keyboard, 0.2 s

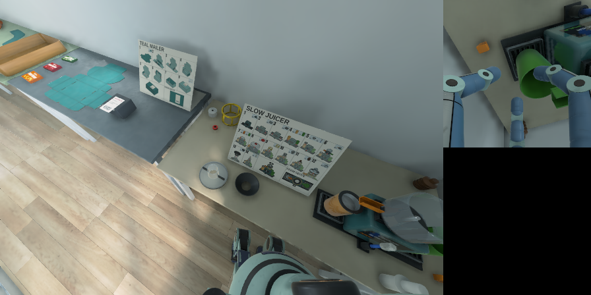R 727 523 -65, -6 99 11, -29 -13 95, 49, tips 0 -32 147, 28 16 147, -28 16 147. Base. Camera 1462, 0 85 53, 100 0 0

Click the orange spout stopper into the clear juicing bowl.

> d13 f35 s21 e12 l1 x1
